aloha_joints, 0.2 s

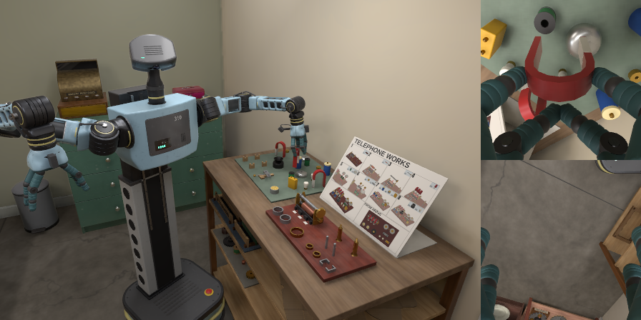R joints 60 125 -38 121 119 -103 -83, 250 -458 312, 0 1 -100, 0 100 1, 112, tips 19 -66 131, 19 66 131, -19 66 131, -19 -66 131. L joints 116 106 -109 108 -99 89 114, 368 533 153, 16 7 -99, -36 93 1, 48, tips 19 31 130, 19 -33 131, -19 -5 131, -19 5 131. Torso joints 692. Base. Camera 1103 -671 735, -62 67 -41, 74 68 -1
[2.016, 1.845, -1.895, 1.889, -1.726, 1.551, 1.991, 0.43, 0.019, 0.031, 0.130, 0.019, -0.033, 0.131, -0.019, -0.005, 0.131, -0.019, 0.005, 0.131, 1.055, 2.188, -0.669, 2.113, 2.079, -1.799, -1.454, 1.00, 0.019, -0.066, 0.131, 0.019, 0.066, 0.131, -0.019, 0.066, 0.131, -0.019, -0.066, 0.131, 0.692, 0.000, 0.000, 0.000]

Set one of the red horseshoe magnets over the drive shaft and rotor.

[2.016, 1.804, -1.874, 1.885, -1.706, 1.584, 1.895, 0.29, 0.019, 0.014, 0.126, 0.019, -0.005, 0.123, -0.019, 0.020, 0.115, -0.019, -0.020, 0.115, 1.055, 2.188, -0.670, 2.112, 2.079, -1.799, -1.455, 1.00, 0.019, -0.066, 0.131, 0.019, 0.066, 0.131, -0.019, 0.066, 0.131, -0.019, -0.066, 0.131, 0.692, 0.000, 0.000, 0.000]
